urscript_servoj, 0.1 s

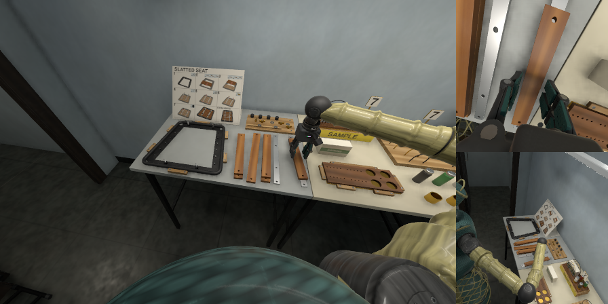R joints 110 88 68 122 89 88 -123, 543 -509 45, 0 0 -100, -39 -92 0, 46. Torso joints 562. Base. Head -18 45. Camera 128 -27 593, 67 -22 -71, -31 -95 0
servoj([1.9283, 1.5392, 1.1790, 2.1217, 1.5616, 1.5362, -2.1553])
rq_move(149)
set_torso([0.562])
set_base([0.000, 0.000, 0.0000])
set_head([-0.3158, 0.7851])

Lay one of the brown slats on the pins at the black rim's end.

servoj([1.9541, 1.5010, 1.1944, 2.1246, 1.5966, 1.5639, -2.1043])
set_base([0.000, 0.000, 0.0002])
set_head([-0.3137, 0.7850])
